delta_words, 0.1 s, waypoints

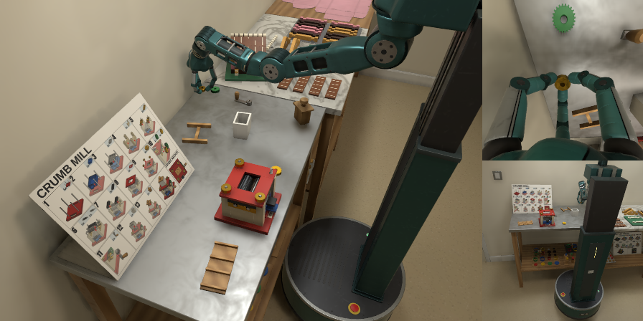R -156 774 1227, 0 100 0, 53 0 -85, 22, tips 0 -19 152, 17 10 152, -16 9 152. Base. Camera 1700, 0 69 72, 100 0 0

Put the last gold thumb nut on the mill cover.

R up 28 ccw 1 tipright 1 close 15t500506497i493496497m508495496
